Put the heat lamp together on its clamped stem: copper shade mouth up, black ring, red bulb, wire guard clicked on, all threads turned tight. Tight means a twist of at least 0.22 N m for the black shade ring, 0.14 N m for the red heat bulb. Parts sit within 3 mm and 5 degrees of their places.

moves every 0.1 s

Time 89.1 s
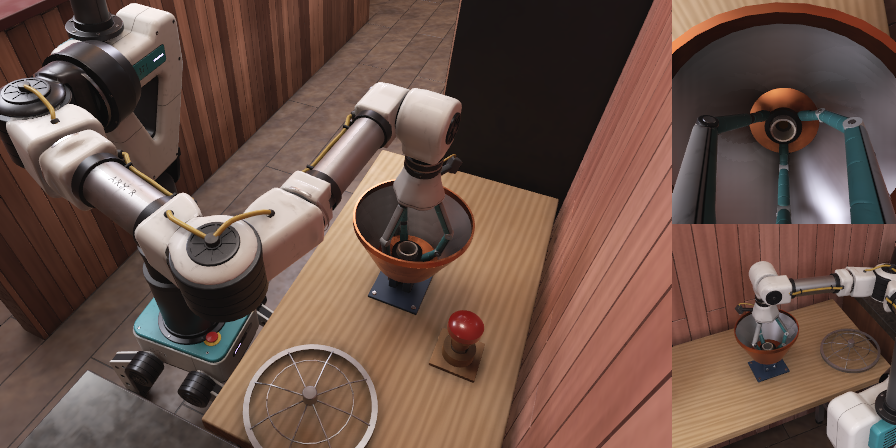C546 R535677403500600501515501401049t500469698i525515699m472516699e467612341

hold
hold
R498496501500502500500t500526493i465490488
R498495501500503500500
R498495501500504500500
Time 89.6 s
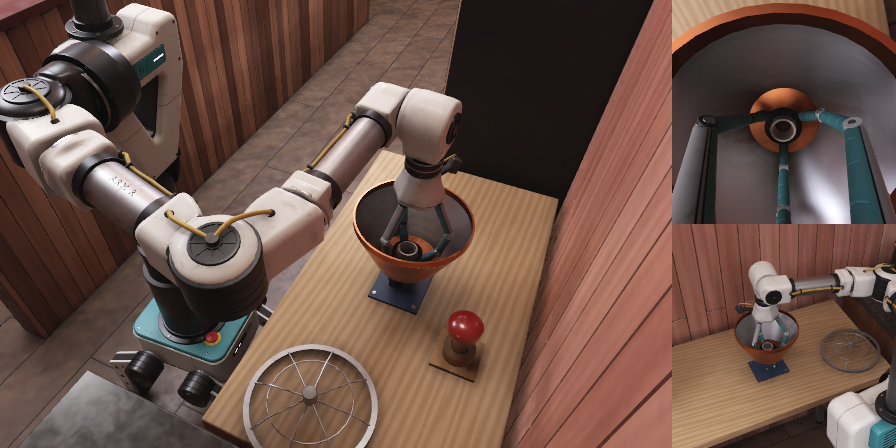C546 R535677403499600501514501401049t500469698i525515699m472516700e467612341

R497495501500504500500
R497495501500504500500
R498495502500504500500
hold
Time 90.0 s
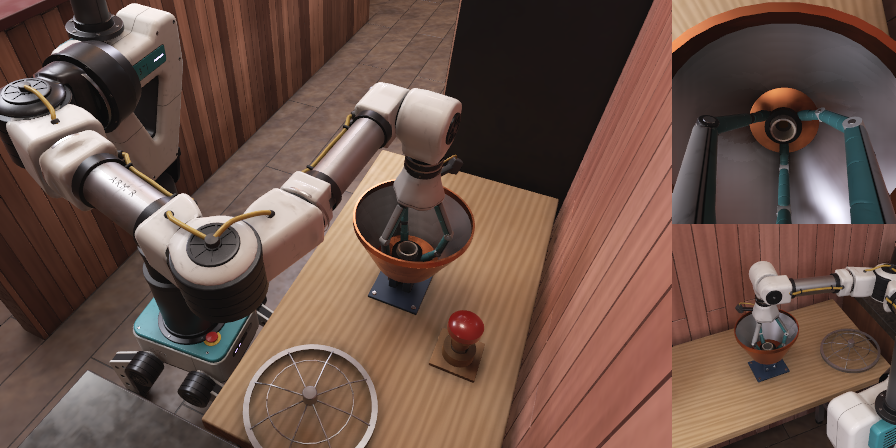C546 R535677403500600501511501401049t500469698i525515699m472517700e467612341

hold
hold
R499498501500500500500i464491487m530468485
hold
hold
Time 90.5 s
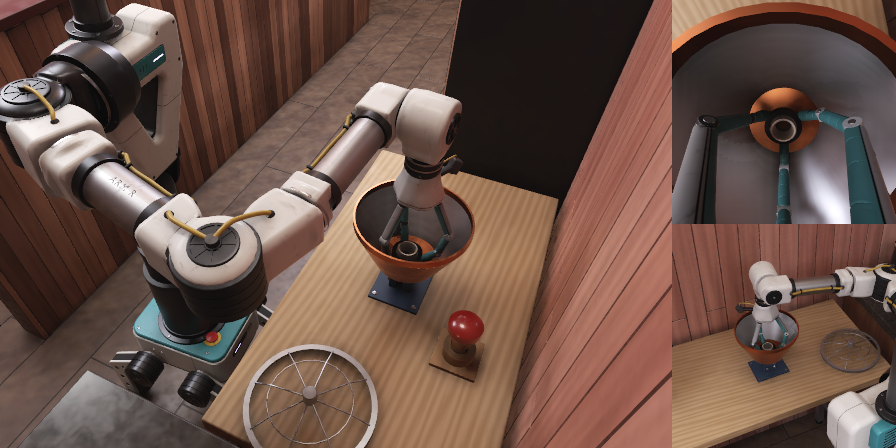C546 R535677403500600501512501401049t500469698i525515699m472516699e467612341

hold
R498496502500503500500t500522494i471489490m527474488
R498495502500504500500t500509498i487497497m511488497
R498494502t500499500i500501500m499500500
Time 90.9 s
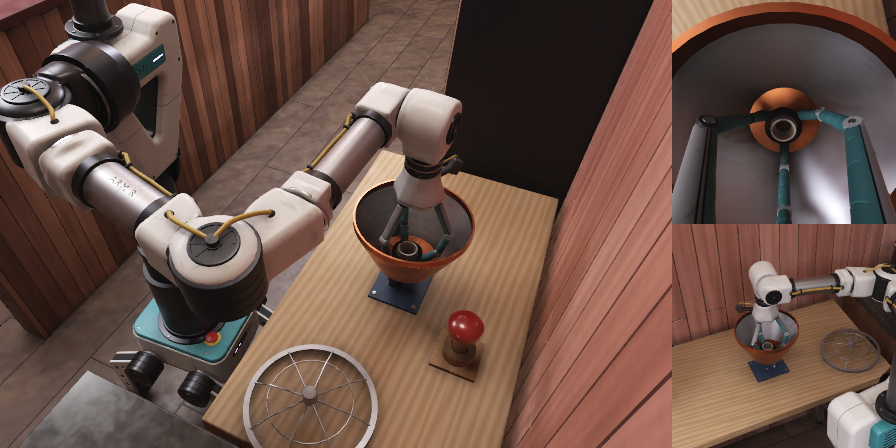C546 R535677403499600501510501401050t500469698i526514699m472517700e467612342

R498492502500501500500t500499500i500501500
R498481501500497500500t500498500i500501500m498500500
R499470501500493500500t500498500i501500500m498501500
R500453499500488500500t500496500i503502500m496502500
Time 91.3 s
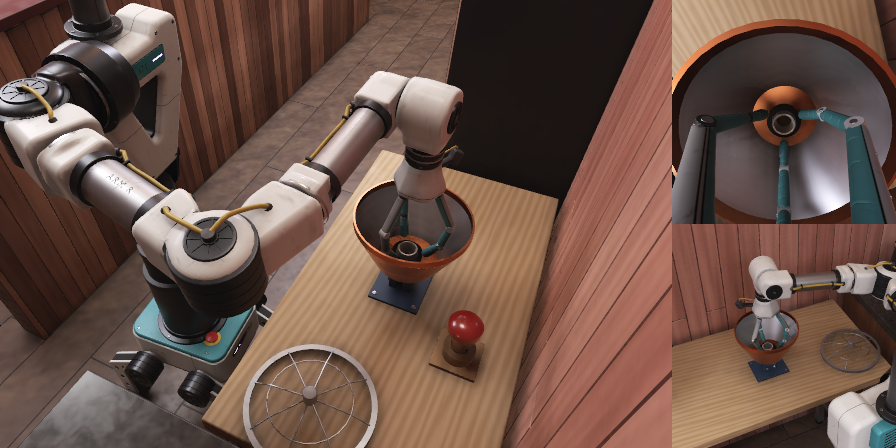C546 R535670403499600501514501401055t500466699i528516699m469518700e467610341

R501441497500483500500t500490501i510505500m492504500e502467502
R505435489499477500500t500492501i509505500e498454500
R510437478500471500500m496502500e496454499
R516447464500466500500t500499500e493459497
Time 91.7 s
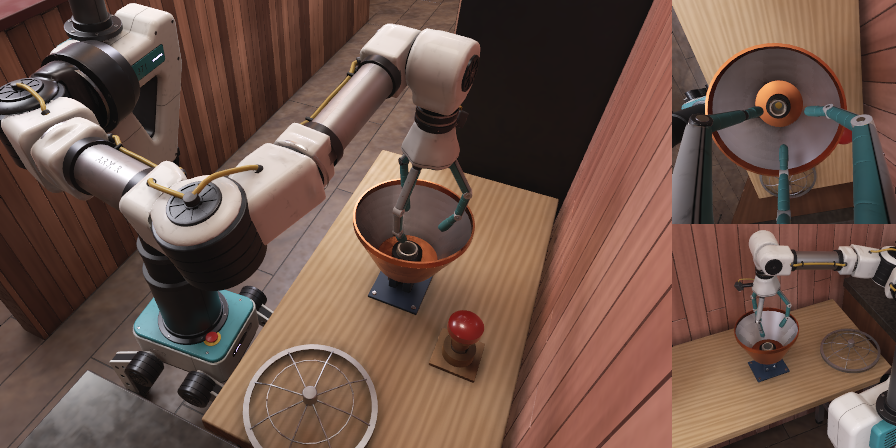C546 R537651398500600500539501408073t500458699i537521699m463521700e467597342

R521459452500462500500t500499500e491468495
R526473443500460500500e493480496
R528485438500459499500e495490496
R529496436500458499500
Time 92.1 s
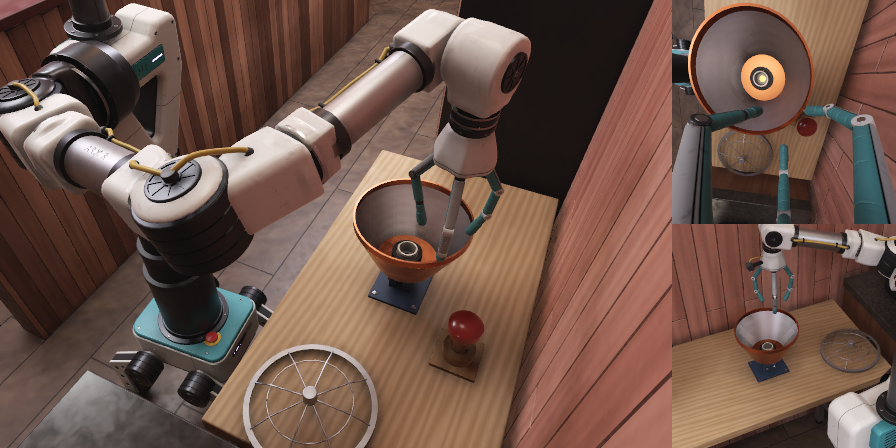C546 R545643381499600501574501433073t500457699i537521699m463521700e464589340

R528504437499458499500
R526518444499458499500
R523530455499459499500
R516541473499466499500
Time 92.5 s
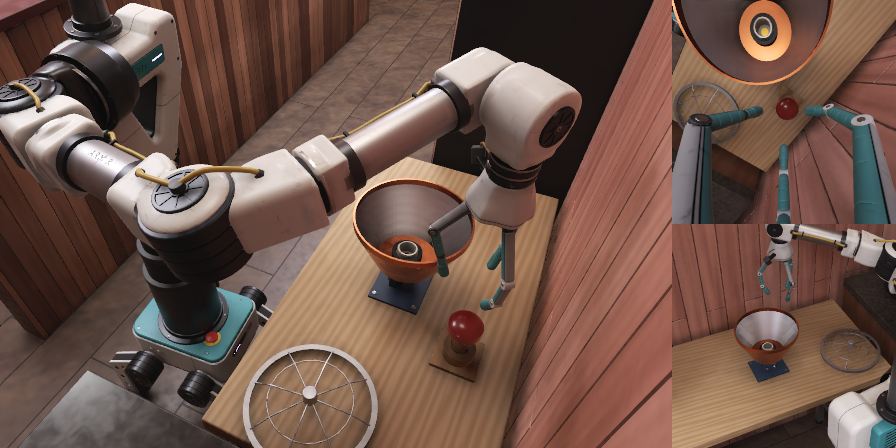C546 R553649363499600501596501472073t500457699i537521699m463521700e465592340

R509545490499474499500
R503541503499483499500
R500532508499489499500
R499520507e500509499
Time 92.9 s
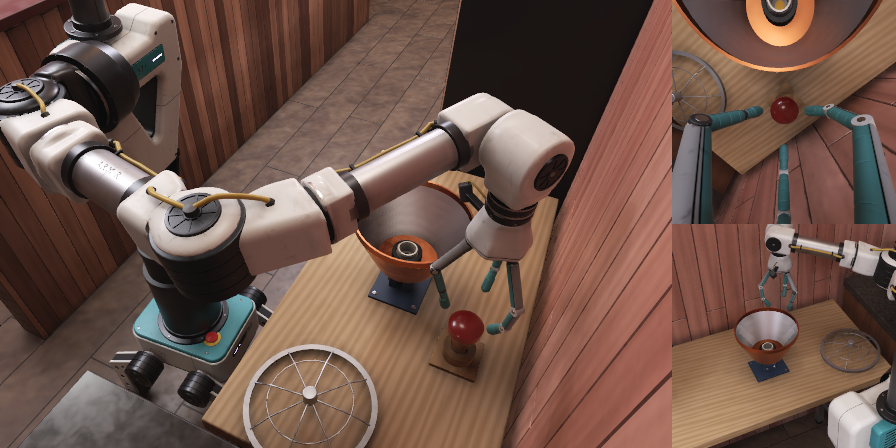C546 R555662362500600500600500491073t500457699i537521699m463521700e466600340

R498510505
hold
hold
hold
hold
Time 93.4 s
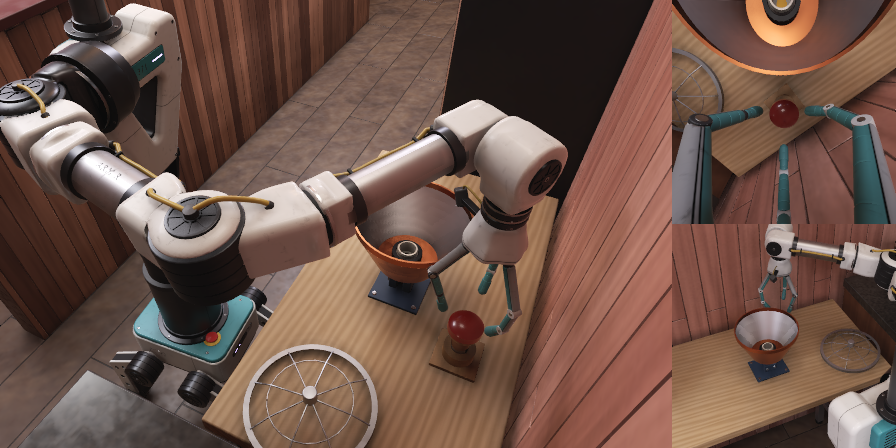C546 R555664363500600500600500492073t500457699i537521699m463521700e465600339

R500508501
R499517500
R499526500
R499529500
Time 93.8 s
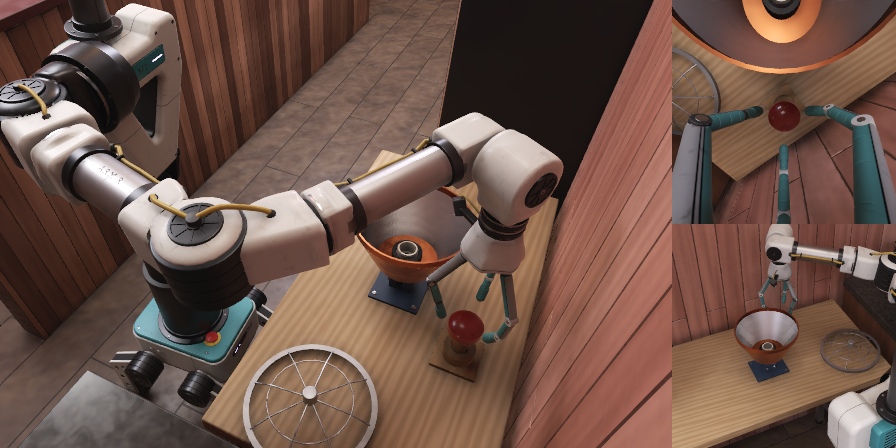C546 R555669363500600500600500492073t500457699i537521699m463521700e465603339

R499526501
R499522501
R500513502
R499507502
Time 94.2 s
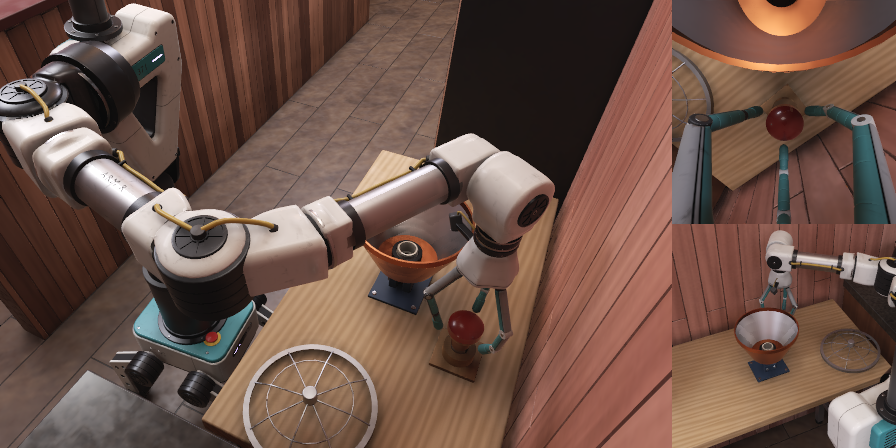C546 R555676363500600500600500492073t500457699i537521699m463521700e465607339

hold
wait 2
Rt500503500i498499500m503499500
Rt500508500i493496500m508496500
Rt500512500i490494500m511494500
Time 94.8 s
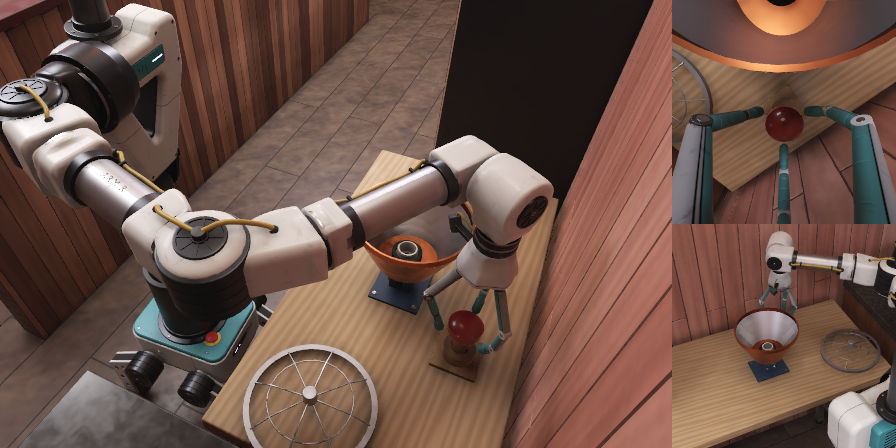C546 R555677363500600500600500492068t500460700i535520699m465520700e465607339

Rt500512500i490494500m511494500
Rt500502500i498499500m503498500
Rt500506498i490495497m509494497
Rt500513496i482490495m517489494
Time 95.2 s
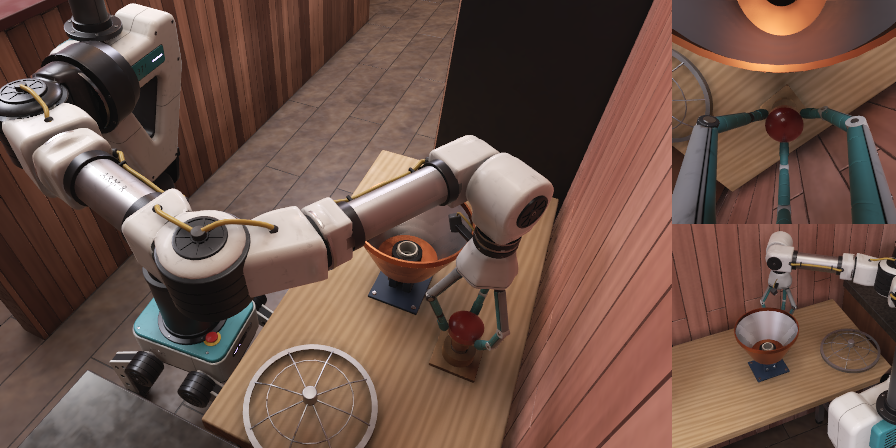C546 R555677363500600500600500492055t500466700i530517700m471517700e465607339

Rt500517495i478488493m521488493
R499496501500499500500t500516496i480488494
R499484501500494500500i480487494
R499468500500489500500
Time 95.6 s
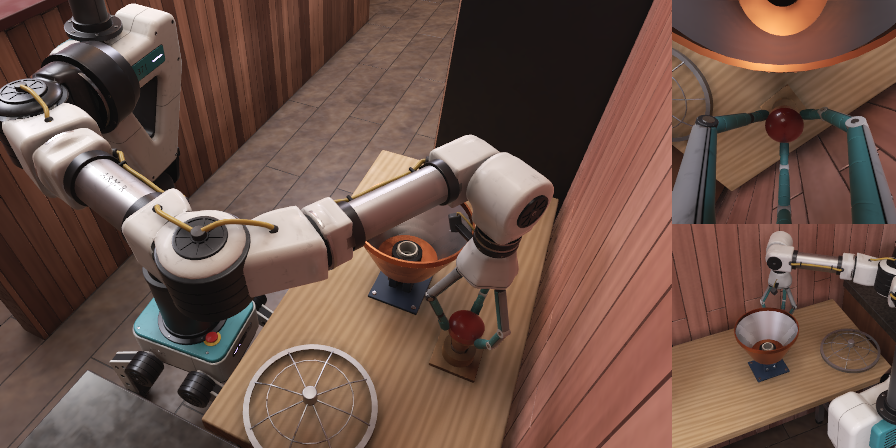C546 R555676363500600500600500494052t500468698i528517699m472517699e465607339

R500449498500482500500e503474504
R500436496500477500500e503467505
R501428493499474500500e504463508
R500425492499472500500e504464510
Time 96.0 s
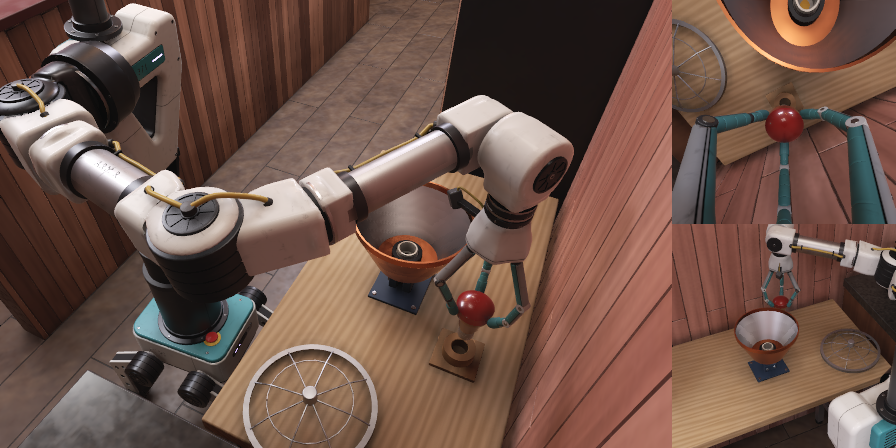C546 R555659361500600500599500516052t500468698i529517699m473517699e465598340

R499425494500468501500e505464514
R496427500500464501500e503464514
R491438511500460500500e501462511
R487450522499456500500e497467507
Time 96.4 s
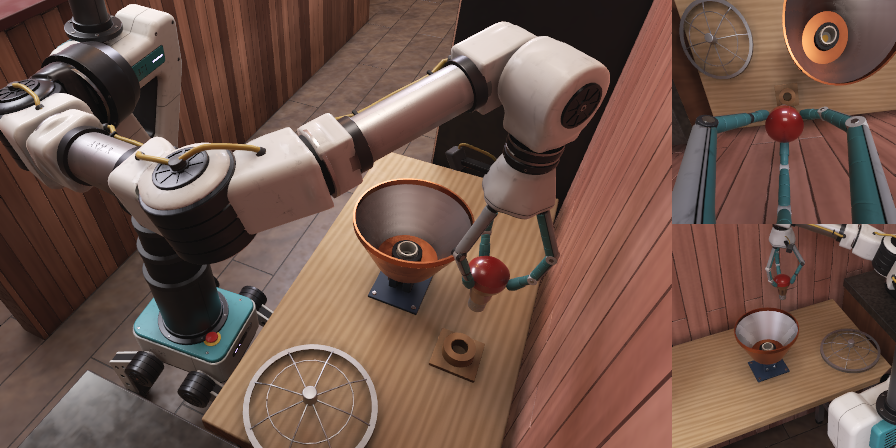C546 R554636360500600500586500551052t500468698i529517699m473517699e466586343

R483463532499454500500e492469504
R480475539500454500500e494476502
R479485545500454501500
R477492548500454501500e495489500
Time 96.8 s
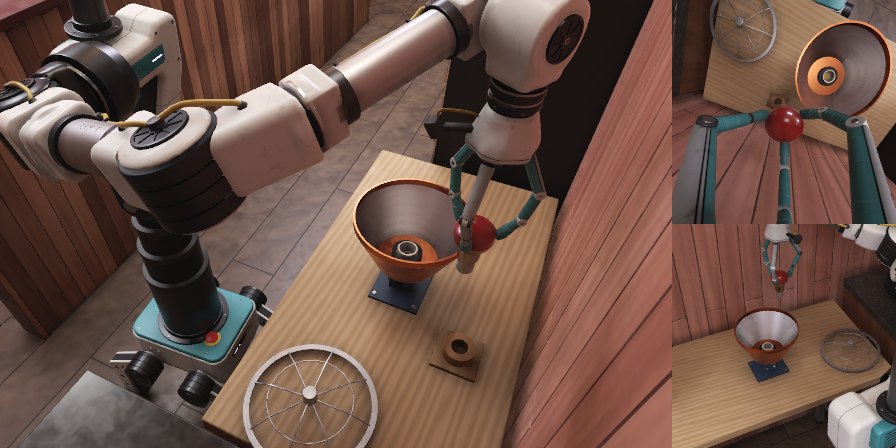C546 R549627371500600500551500586052t500468698i529517699m473517699e464577344

R476496551500453501500e497489502
R475499552500453500500e497491501
R476504552501453500500e501497502
R477511550501453501500
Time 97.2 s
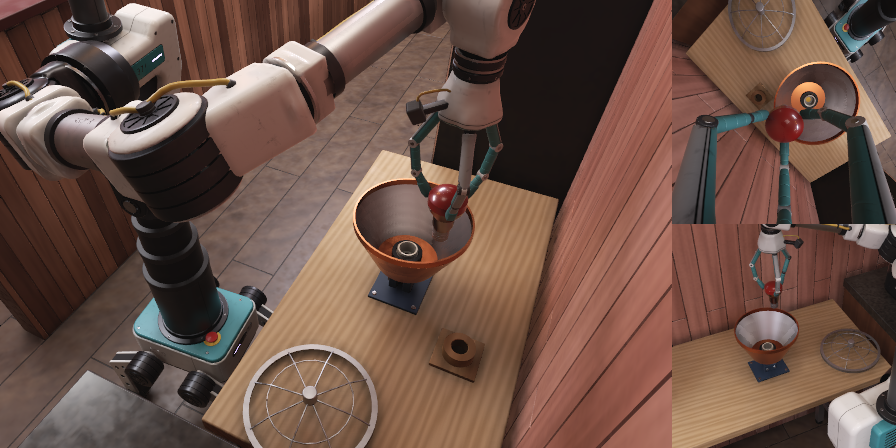C546 R542626387500600499501501600052t500468698i529517699m473517699e463574344

R478520546501454501500
R480530542500455501500
R485540532500461500500
R490546522501468500500e506527496
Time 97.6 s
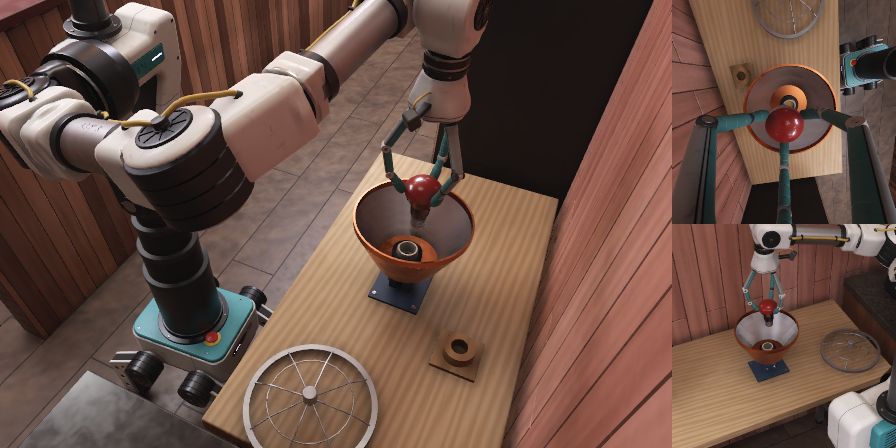C546 R536635400500600499454501589052t500468698i529517699m473517699e465579345

R494543512501477500500
R497536506501485500500
R498525503
R499514502500496500500
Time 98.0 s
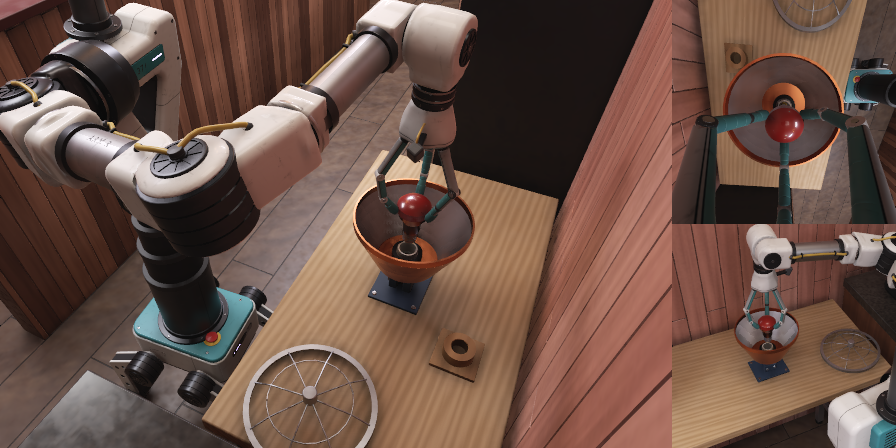C546 R535647403500600500436500577052t500468698i529517699m473517699e466586343

R499508502i480486494m520487494
R499504501
hold
hold
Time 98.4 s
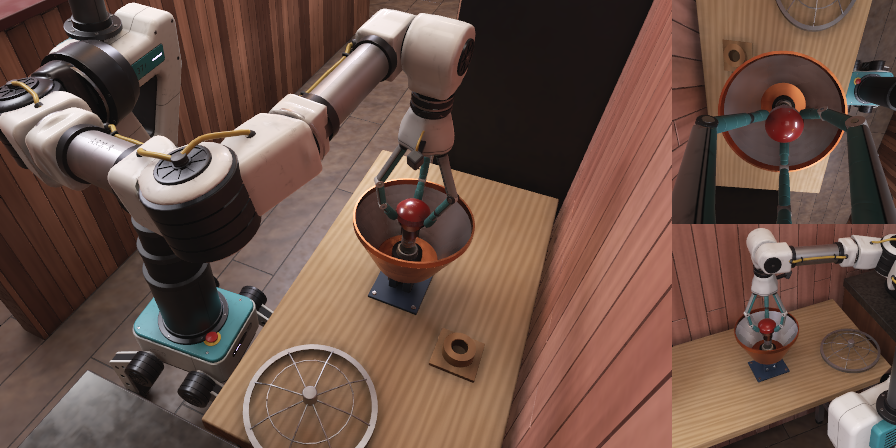C546 R534650403499600500435500576052t500468698i529516699m473516699e466587343

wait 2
R500500502
R500501503
R500503503
R500504502
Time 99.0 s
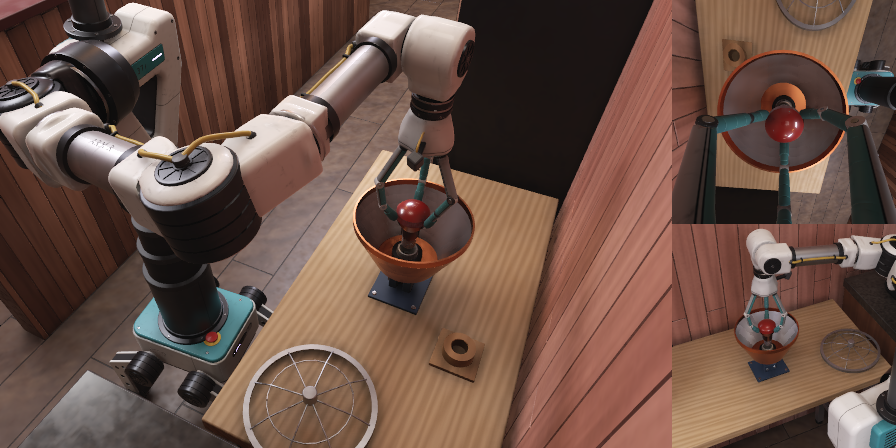C546 R535651403499600500435500576052t500468698i529516699m473516699e466588343

R500505502
R499506501
R499507501
R499507501
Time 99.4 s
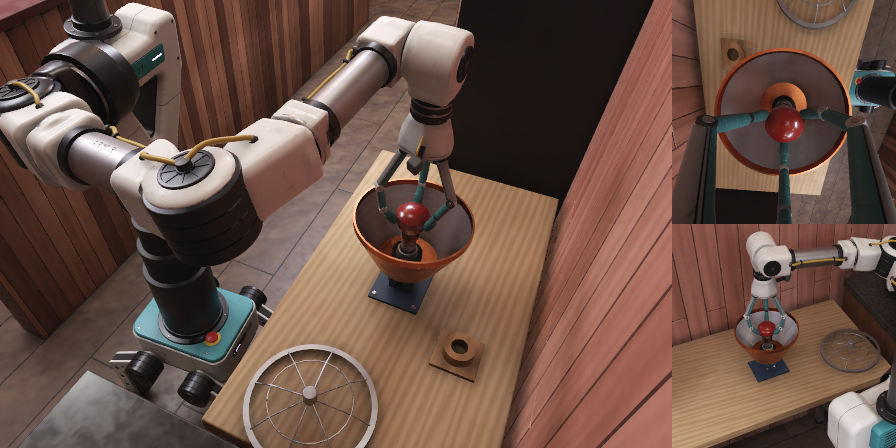C546 R535653403499600500435500576052t500468698i529516699m473516699e466589343

R499506501
R500506502
R500506502
R499506502
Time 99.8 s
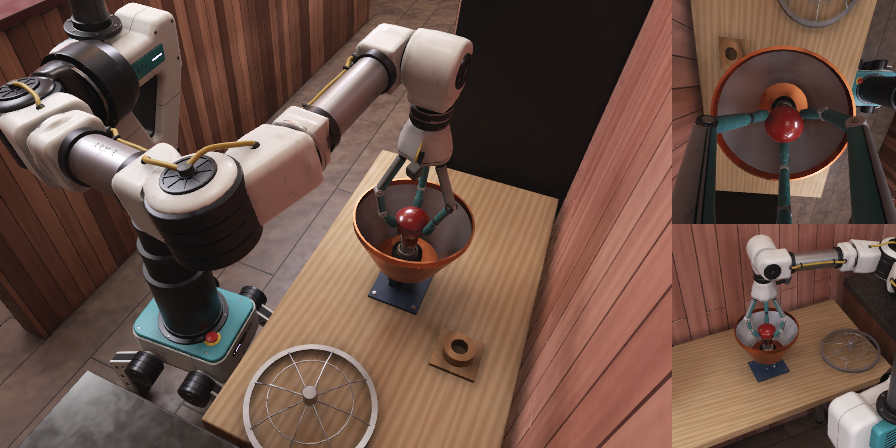C546 R535655403499600500435500576052t500468699i529516699m473516699e467590343

R499505501
R499499501
hold
hold
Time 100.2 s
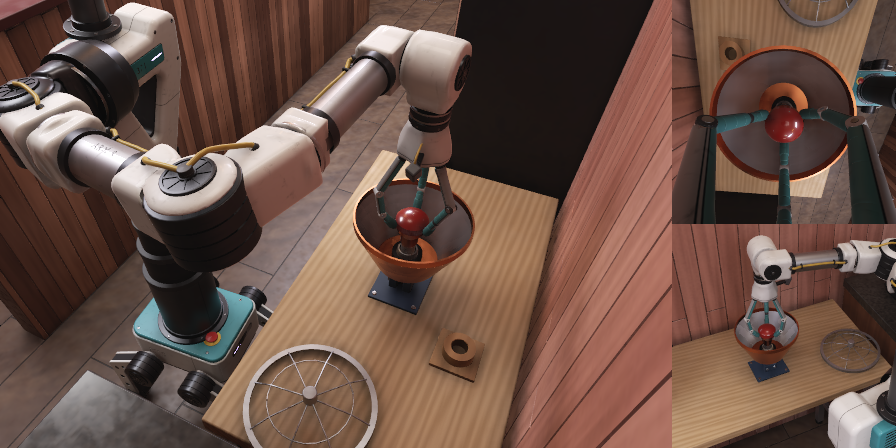C546 R535655403500600500435500576052t500468698i529516699m473516699e467591342

hold
hold
hold
R499499501500521500500
R499499501499543500500
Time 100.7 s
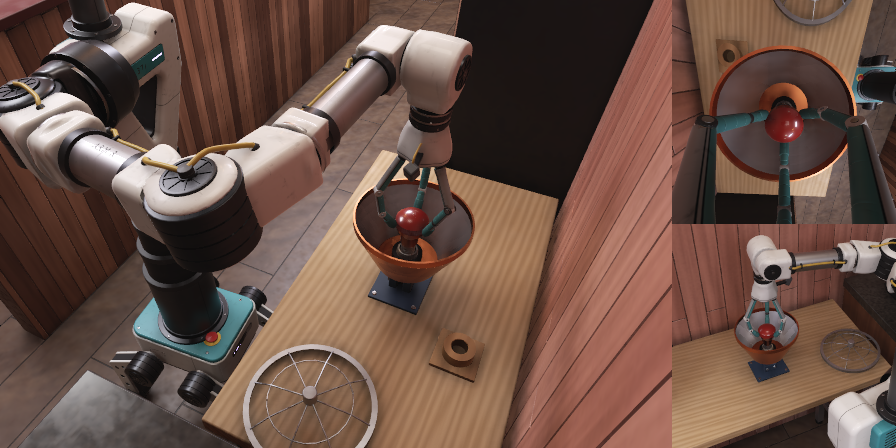C546 R535655403500600500443500582052t500468699i529516699m473516699e466591342

R499499501499560500500e499495500
R499499502499567500500t500515497m519487494
R499499502500569500500e499491501
R499499502500570499500
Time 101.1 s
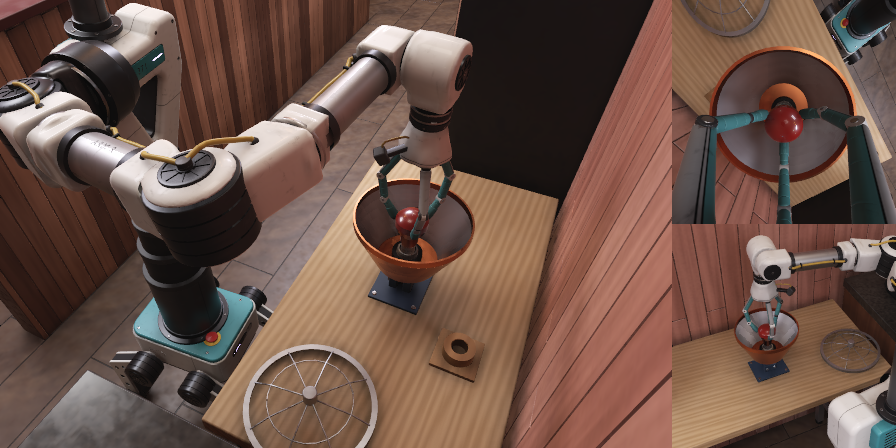C546 R535655403500600500511500599052t500467699i529516699m473516699e466589343

R499499501500570500500
R499499502500571500500e499492501
R499499502500571500500
R499499502499571500500
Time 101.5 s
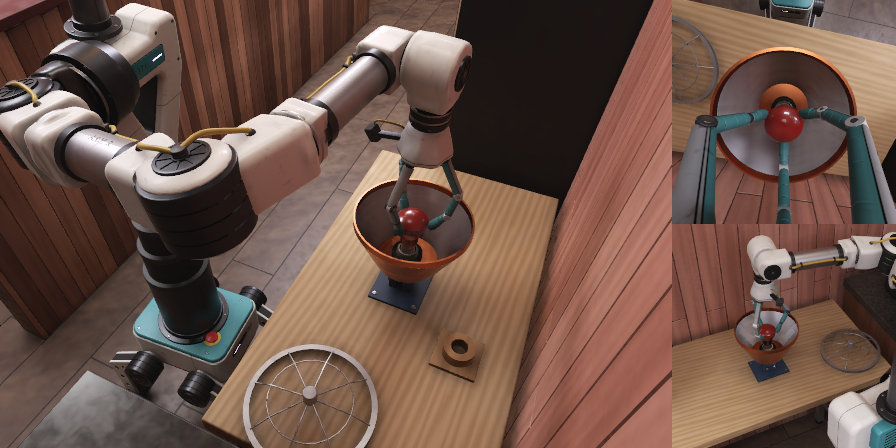C546 R535656403500600500577500563052t500467699i529516699m472515699e466586343

R499499502499570500500e500491503
R499499502500570500500
R499499502500571500500e498490501
R499499502500571500500
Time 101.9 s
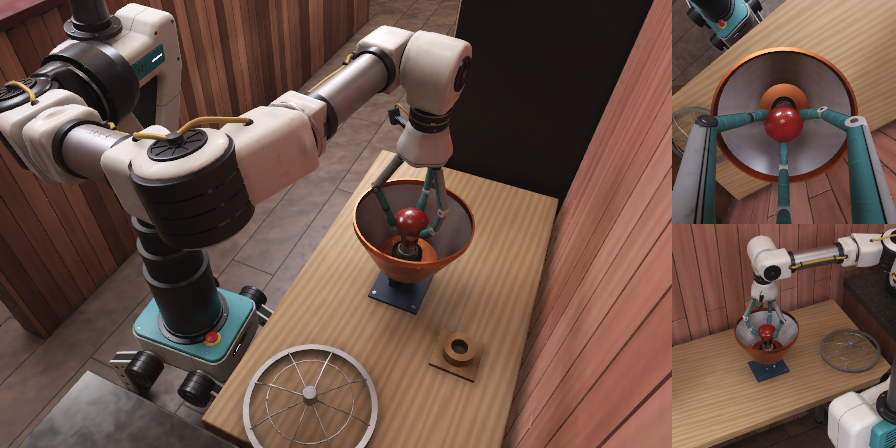C546 R535656403500600500600500492052t500467699i528516699m472516699e465583343

R499499502500571500500e499489502
R499499502500571500500
R499499502500571499500
R500499503500570500500e498488503
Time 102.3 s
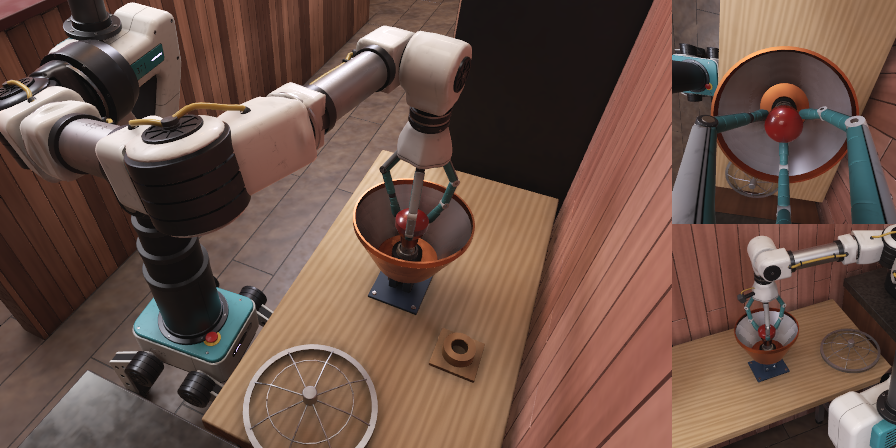C546 R535656403500600500565500424052t500467699i528516699m472516699e465579344

R500499503500570500500
R500499502500570500500
R500499502499571500500e498488504
R500499502499567500500
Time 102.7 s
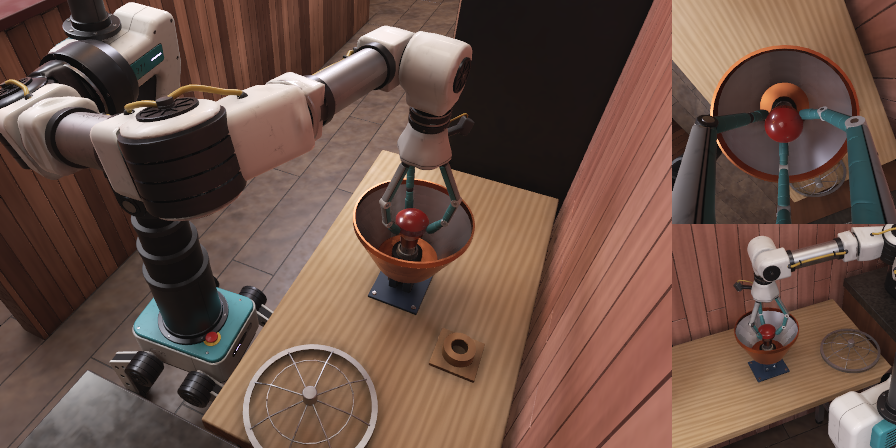C546 R534656403499600500494500400052t500467699i528516699m472516699e464575345

R500499502499550500500
hold
R500499502500512499500
hold
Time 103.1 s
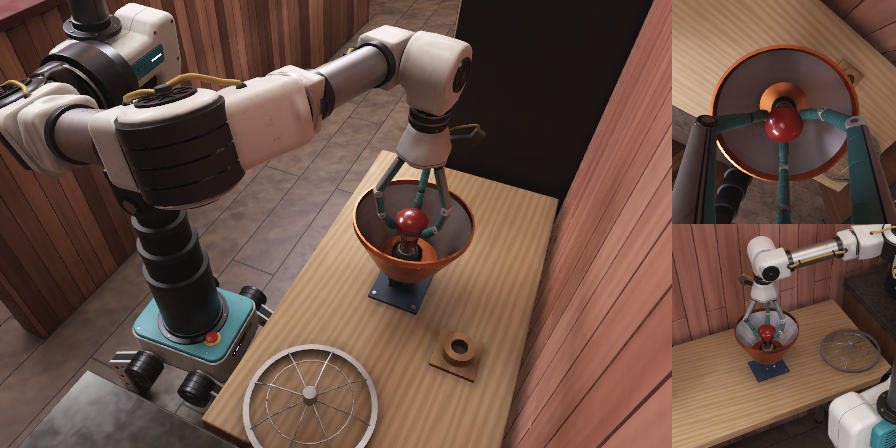C546 R534656403499600500461500408052t500468699i528516699m472516699e464573346

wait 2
R501499502500500500500t500511498i485489496m514490496
R500499502500498500500t500504499i495496499m505497499
R500499502500484500500t500499500i501500500m499500500
R500499502500465500500i501500500m499500500e500506497
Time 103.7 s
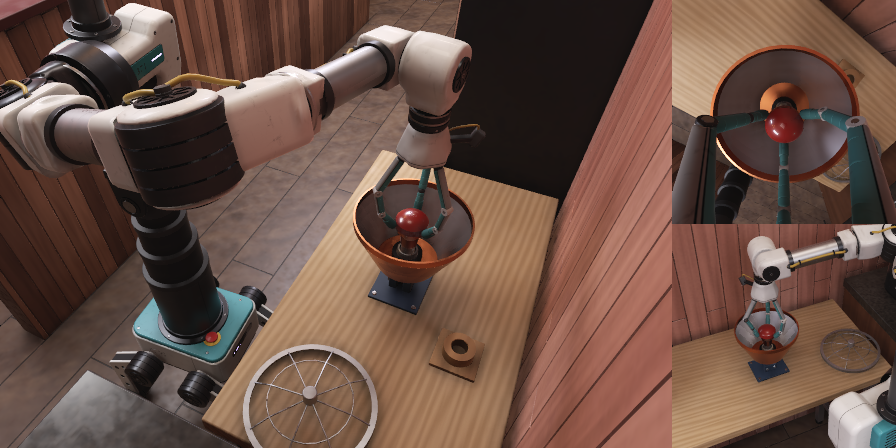C546 R535656403500600500464500407054t500467699i529518699m471517699e464573346

R500499501500446500500t500498500i502500500m499501500
R500499501500433500500t500497500i502500500m499501500
R500499501500426500500t500496500i503502500m498502500e502517494
R499499501500423500500m498502500
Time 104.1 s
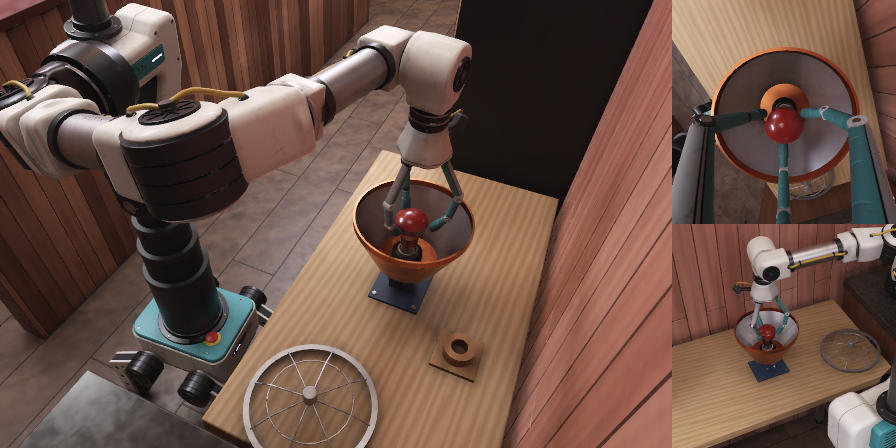C546 R535656403500600500528500404060t500464699i532518699m468518699e464576345

R499499501500422500500e502515495
R499499501500421500500m498501500
R500499501500421500500t500499500i501500500e502513497
R499499501500421500500
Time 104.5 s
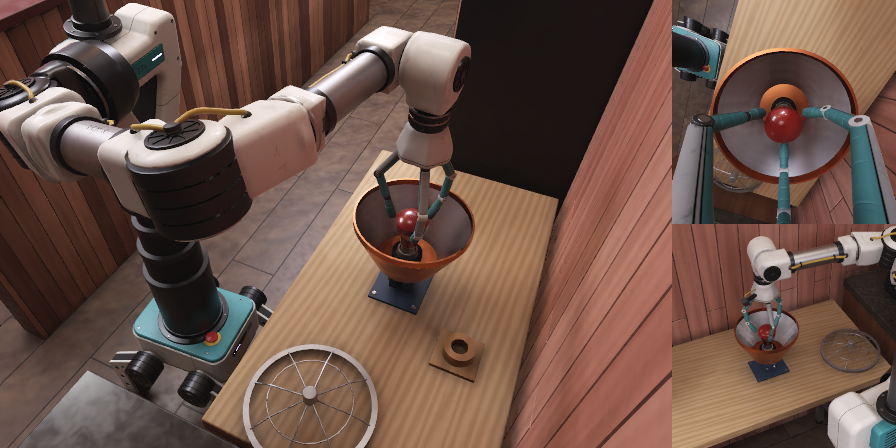C546 R535656403500600500591500458064t500462699i533519699m466519699e465581343

R499499501500421500500t500499501i501501500e503512499
R499499501500421500500
R500498501500420500500
R499499501500420500500e502513498
